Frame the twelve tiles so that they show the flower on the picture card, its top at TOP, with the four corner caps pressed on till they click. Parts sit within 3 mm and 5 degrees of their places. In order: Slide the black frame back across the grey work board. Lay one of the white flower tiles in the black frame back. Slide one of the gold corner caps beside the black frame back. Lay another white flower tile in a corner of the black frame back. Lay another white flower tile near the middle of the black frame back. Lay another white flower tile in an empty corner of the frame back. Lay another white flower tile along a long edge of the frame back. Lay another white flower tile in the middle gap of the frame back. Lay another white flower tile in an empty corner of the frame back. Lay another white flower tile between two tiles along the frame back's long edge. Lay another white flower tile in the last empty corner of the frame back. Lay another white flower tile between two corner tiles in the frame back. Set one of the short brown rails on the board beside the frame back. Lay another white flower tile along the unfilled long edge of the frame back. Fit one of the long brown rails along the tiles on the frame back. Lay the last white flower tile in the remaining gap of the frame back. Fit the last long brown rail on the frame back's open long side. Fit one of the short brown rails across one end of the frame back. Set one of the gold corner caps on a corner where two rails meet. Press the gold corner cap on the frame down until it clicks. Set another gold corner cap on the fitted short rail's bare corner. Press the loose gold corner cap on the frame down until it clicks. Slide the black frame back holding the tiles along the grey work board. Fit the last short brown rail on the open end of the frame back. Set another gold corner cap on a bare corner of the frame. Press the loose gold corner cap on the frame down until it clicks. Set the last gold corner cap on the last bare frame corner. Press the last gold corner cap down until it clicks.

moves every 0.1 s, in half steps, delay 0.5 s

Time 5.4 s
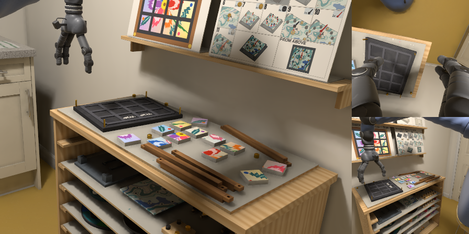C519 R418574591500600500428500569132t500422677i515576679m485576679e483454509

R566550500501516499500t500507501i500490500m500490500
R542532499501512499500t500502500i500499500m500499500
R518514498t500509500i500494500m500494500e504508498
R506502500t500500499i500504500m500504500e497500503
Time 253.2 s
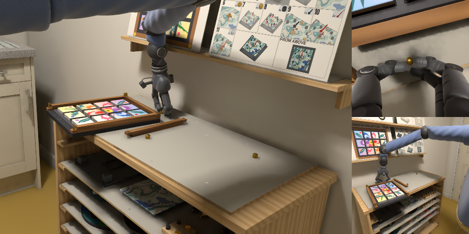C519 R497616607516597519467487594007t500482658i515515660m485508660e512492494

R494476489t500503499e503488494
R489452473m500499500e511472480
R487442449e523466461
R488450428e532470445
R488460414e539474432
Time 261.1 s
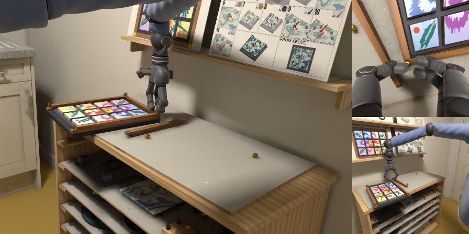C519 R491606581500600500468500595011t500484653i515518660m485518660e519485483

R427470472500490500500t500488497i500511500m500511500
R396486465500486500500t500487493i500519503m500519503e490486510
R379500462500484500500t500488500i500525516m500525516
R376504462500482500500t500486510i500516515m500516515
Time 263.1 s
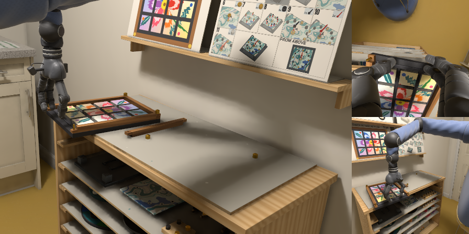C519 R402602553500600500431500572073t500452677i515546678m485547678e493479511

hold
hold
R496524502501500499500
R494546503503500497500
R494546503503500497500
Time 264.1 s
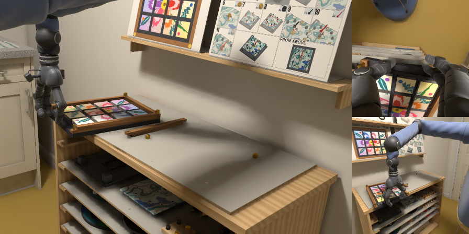C519 R401610554501600501431500572073t500452677i515546678m485547678e492485514

R539498531
R546498533
R549500535
R548498534
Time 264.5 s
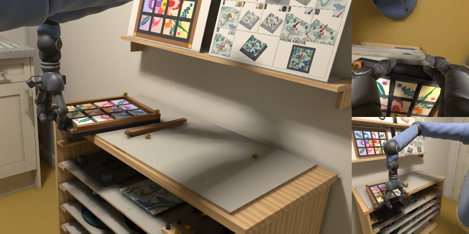C519 R403613555501600501431500572072t500452677i515546678m485547678e492486513

R543498533e512494487
R536500526m500499499
R523498516m500498499
R519498515
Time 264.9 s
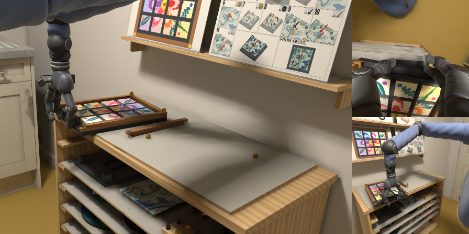C519 R411613561501600501431500572072t500452677i515546678m485547678e496486510

hold
Rt500498500m500496500
Rm500495500
hold
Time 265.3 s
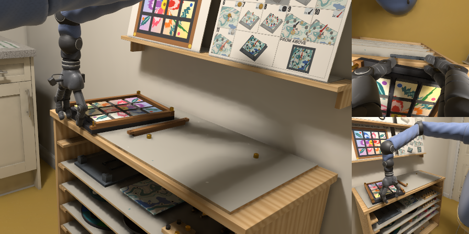C519 R417613565500600500430500571072t500453676i515546678m485549678e498486508

Rt500497500m500494500
hold
Rm500493500
Rt500497501
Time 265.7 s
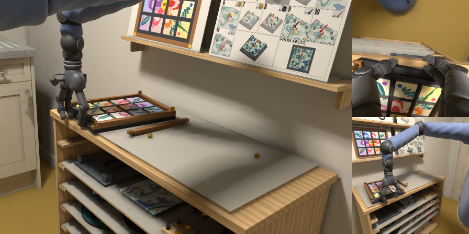C519 R418613566501600500430500572072t500453676i515546678m485549678e498485508

Rt500497501m500493500
Rm500493499
Rt500497500
hold
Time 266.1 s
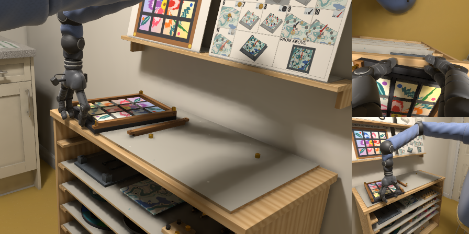C519 R418613566501600501431500572072t500453676i515546678m485548678e498485508

Rt500497500
R500494497m500498500
R500484497t500497500
R501460499t500497500m500500501
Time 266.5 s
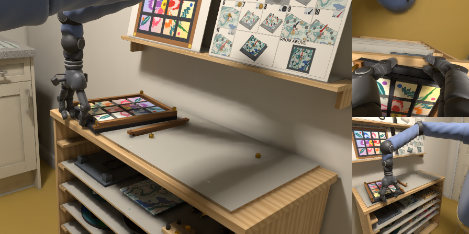C519 R419613566501600501431500572070t500452677i515546678m485544678e498485508

R508442497t500503495i500496493m500498493
R542452493t500510489i500488482m500492482
R582476489500502500500t500512485i500489483m500492483e548484443
R610492488499504501500t500513486i500490489m500492489e557490430
R620500487t500509491i500490496m500491496
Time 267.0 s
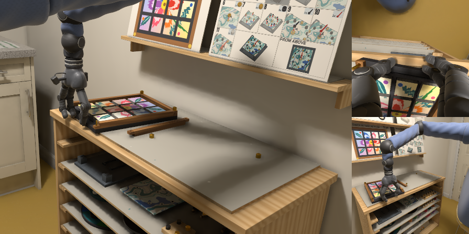C519 R419609566501600501431500572072t500450677i515546678m485542678e499483507

R621502488500502500500t500506496i500490499m500489499
R620502487t500503499i500494500m500495500e552506428
R617502487499502499500t500503500i500495500m500495500e545502432
R620500487499504499500t500505500i500496500m500497500e541504434
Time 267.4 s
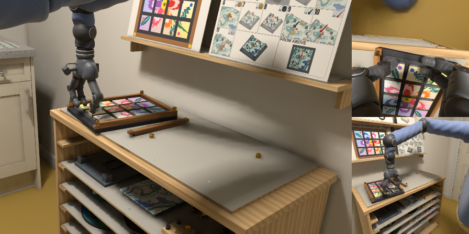C519 R435602564501600501432500573049t500462663i515534661m485533661e508478495

R619502488t500506500e538506437
R614502487500502500500t500505500e532508442
R587506489500502500500t500504500e523510458
R556508493t500501499i500498499m500498499e512512478
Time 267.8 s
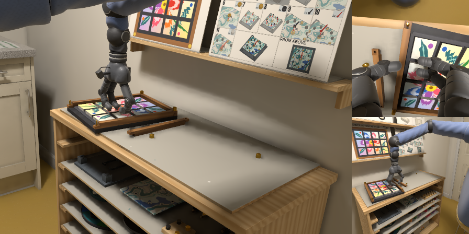C519 R463604561500600500433500574034t500469658i515525660m485525660e520479478

R527506498t500505497i500495498m500494498
R507500501t500501500i500499500m500499500
R499498499i500502501m500501501
Ri500503501
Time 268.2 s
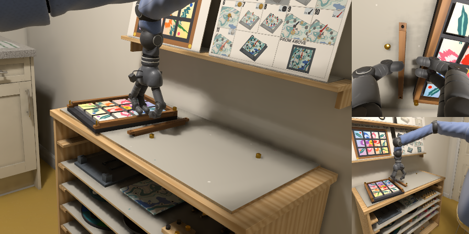C519 R487605559499600500434499575024t500475659i515521660m485522660e527480466

hold
hold
hold
hold
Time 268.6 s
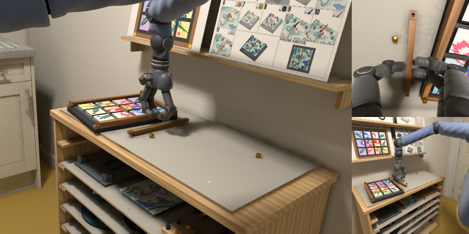C519 R491606558500600500434500575020t500477658i515520660m485520659e528480464

hold
R496496502
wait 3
R500512500500502500500
R501526501500504497500
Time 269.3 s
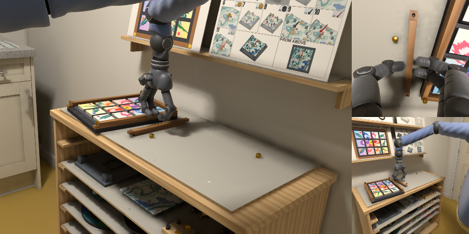C519 R491606558500600500434500575022t500477658i515521660m485521660e528480464

R500528500
R497520500
R497514500
R497510500
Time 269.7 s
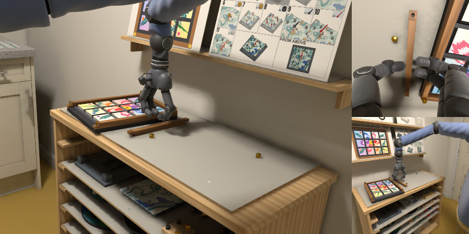C519 R491607559500600500435500576022t500477658i515521660m485521660e528481465

hold
Rm500501500
R497498500500500500500
Rt500506500i500495500m500495500
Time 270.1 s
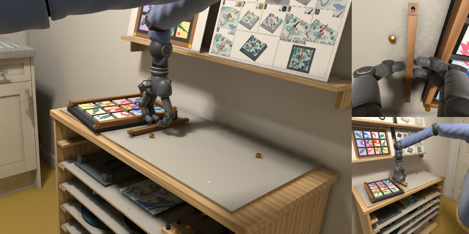C519 R492613559501600500436501577022t500477658i515521660m485521660e528484466

Rt500505500
Rt500505500i500495500
Rt500499500i500495500m500495500
Rt500498500i500495500m500500501
Rt500499500i500499500m500499500
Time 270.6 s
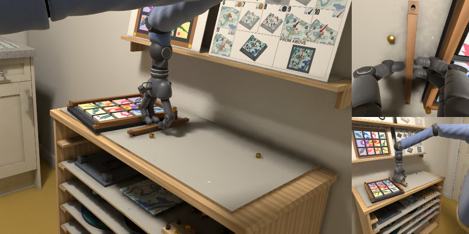C519 R492613559500600500436500577021t500478658i515521660m485520660e528485466

R499498499t500503499i500499499m500499499
Rt500504498m500498498
Ri500498499m500497499
R499496499t500503499i500497499
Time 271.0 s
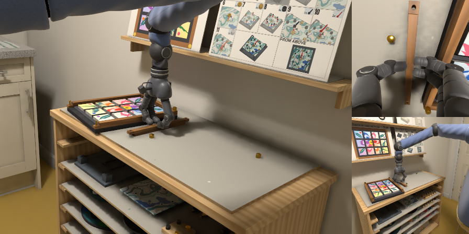C519 R492613559501600500436500577013t500480659i515515660m485515660e528485466

hold
R497496500
R497496500
hold
Rt500504498i500496498m500496498
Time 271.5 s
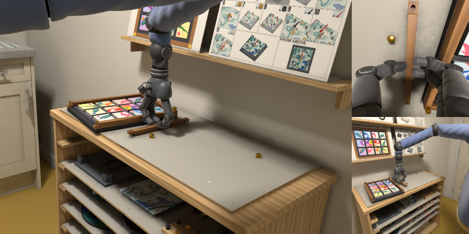C519 R492613559501600500436500577011t500481658i515515660m485515660e528485466

hold
Rt500505498
R497480500t500506497i500495498m500495498e499490499
R496452499e497474494
R486432500500494500500t500507497i500494498m500494498e496464493
R473428502500484500500e490462502
R455442504500472500500t500509496i500493497m500493497e485466513
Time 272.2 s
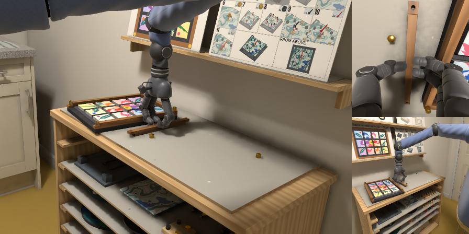C519 R492613559501600500436500577011t500481659i515514660m485514660e528485466

R437468509500460500500
R422488509497452500500t500510494i500492496m500492496
R420494509497450500500
R418496511500448500500e473488543
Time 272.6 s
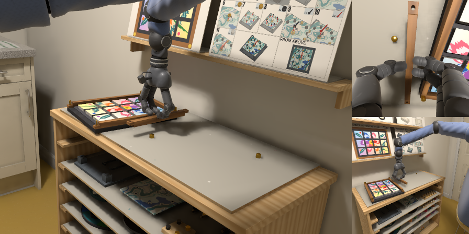C519 R489601559500600501431500573010t500481659i515514660m485514661e527477465

R417498509501448501500e470488543
R418496508500448500500e469490545
R420498509500448500500t500511494e469492545
R418498511500450503500e466490545
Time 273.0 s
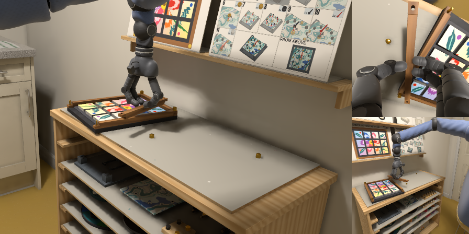C519 R474597561501600500411501545010t500481660i515514660m485514661e522472473

R417498509499450501500e463492548
R420498509500448500500e465496546
R418498511501448501500e463496545
R422500509501452501500e463496542
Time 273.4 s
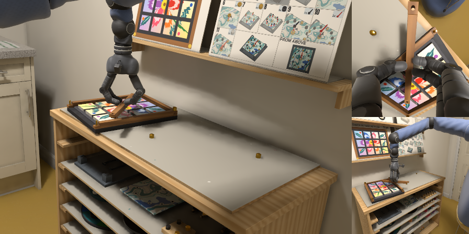C519 R456597563501600500400501506010t500481660i515514660m485514661e514469483

R431504506500458500500e460496542
R446512504500468500500
R468520502501480501500
R484520502501490501500
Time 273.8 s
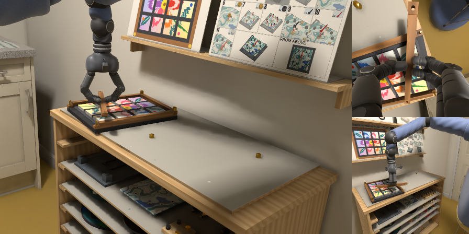C519 R438597566500600500406500467010t500481660i515514660m485514661e505466494

R493512499
R494504500500498500500
R494500500
hold
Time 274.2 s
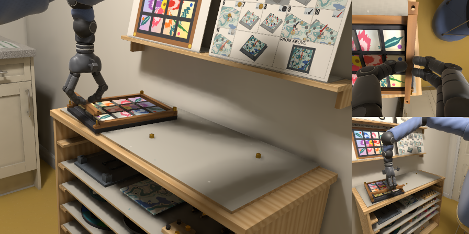C519 R427600567501600500417501444010t500481660i515514660m485514661e498466502

hold
hold
Rt500511493
hold
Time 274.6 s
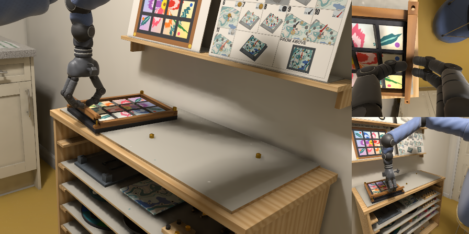C519 R426602567500600500418500442010t500481660i515514660m485514661e497468503

hold
R497498500
R496500502501502499500
R496504502
R496508502
R497506500
R497504497
hold
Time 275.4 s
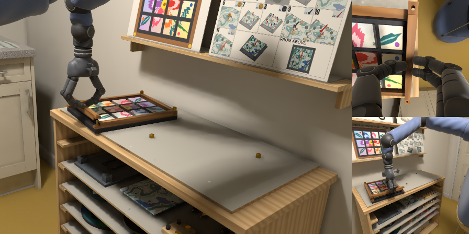C519 R426602567500600500418501443010t500481660i515514660m485514661e497468503

R499500499
R500500500
R499502501
hold
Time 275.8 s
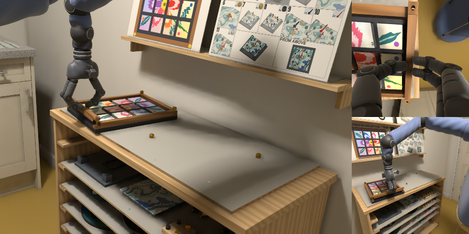C519 R426604568501600501418501443010t500481660i515514660m485514661e497469504

R496502502
hold
R497502497
hold
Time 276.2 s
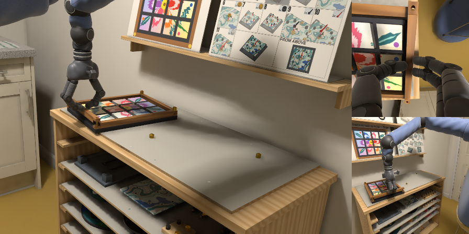C519 R426605568501600501418501443010t500481660i515514660m485514661e497470504

hold
hold
Rt500512492
R499498501
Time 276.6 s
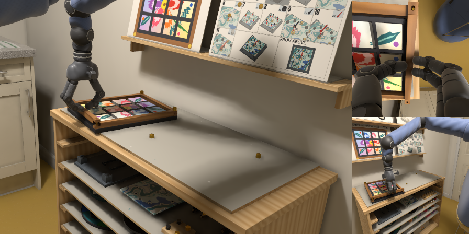C519 R425605568501600501418501443010t500481660i515514661m485514661e497470504

hold
hold
hold
hold
hold
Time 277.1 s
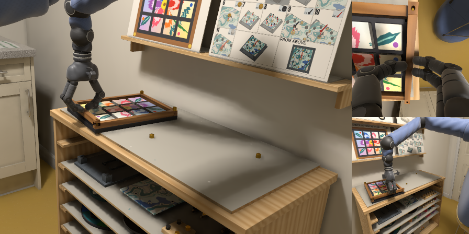C519 R426606568501600501418501443010t500482660i515514661m485514661e497470504

R499498499
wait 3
R497498500501500501500
hold
R496500499503500500500
R496502499504500501500
